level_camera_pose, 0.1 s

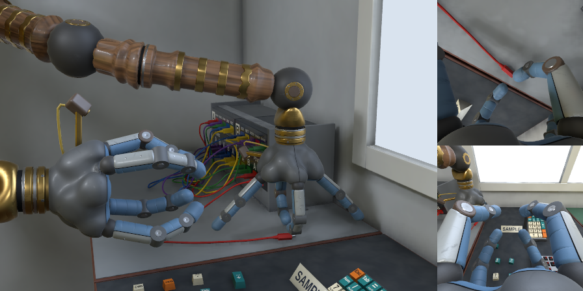R -50 200 609, 95 9 31, 16 71 -69, 55, tips 0 -37 179, 37 0 179, 0 37 178, -37 0 179. L 133 383 871, 0 100 1, -12 -1 99, 21, tips 0 21 163, 146 0 157, 0 -20 163, -146 0 157. Base. Camera 1209, -1 23 97, 100 3 0
R488550402595509531516571431055t500500500i500500500m500500500r500500500 L533596468500600501488499599021t500500500i500500500m500500500r500500500 B500500500

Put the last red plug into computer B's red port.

R487550402 L533600468500600500488500599021m500499500
